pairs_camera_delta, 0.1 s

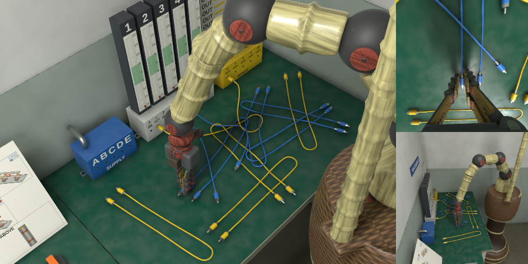R -40 164 1431, 3 70 71, 82 39 -42, 12. Base. Camera 1186, -6 -67 -74

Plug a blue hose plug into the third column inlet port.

position x=+0 y=+0 z=+0 grip=-12 | base forward=+0 left=+0 turn_left=+0.0
